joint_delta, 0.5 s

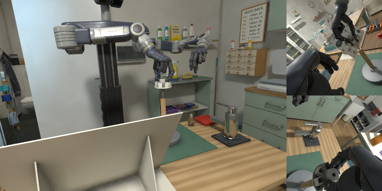R joints -1 92 -88 76 69 -63 39, 506 158 300, 0 0 -100, 74 68 0, 25, tips 15 26 124, 24 65 126, 7 67 125, -10 43 56, -22 42 51. L joints 94 84 -86 88 135 -65 -67, 444 375 322, 22 -27 -94, -60 72 -35, 40, tips 15 -19 125, 24 -74 125, 6 -74 125, -10 -40 66, -21 -39 59. Torso joints 712. Base. Camera 1178 -178 402, -92 32 -23, 34 94 -5

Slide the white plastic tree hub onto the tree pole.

R504495501506501500502485t502511498i499493498m500496499r500500500l500500500 L500500500500500500500499t500500500i500500500m499500501r500500499l500500500 B500500500
